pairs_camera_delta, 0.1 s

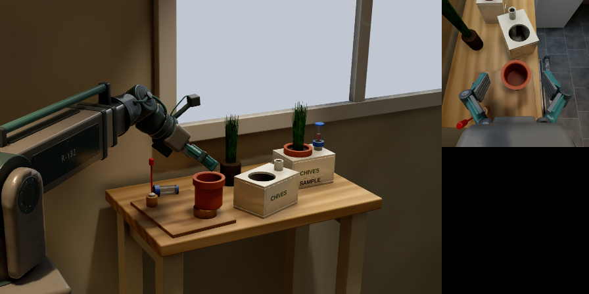R -41 31 1702, 63 53 57, 50 28 -82, 96. Camera 723, 2 -95 -32

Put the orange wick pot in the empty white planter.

position x=+8 y=+15 z=+10 rotation rx=+0.2 ry=+0.0 rz=+0.2
